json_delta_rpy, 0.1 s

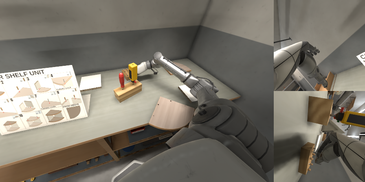R 703 -359 68, 84 30 -44, -32 95 3, 0, tips 19 44 123, 19 57 124, 7 47 72, -11 45 64. L 643 496 391, 69 32 -65, -68 -2 -73, 104, tips 9 10 133, 25 -112 135, 7 -113 135, -11 -113 131. Base. Head -33 45. Camera 123 -44 514, 59 -38 -71, -54 -84 0

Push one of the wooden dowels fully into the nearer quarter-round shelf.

{"right": {"position": {"x": 0.4, "y": -0.3, "z": -0.8}}}
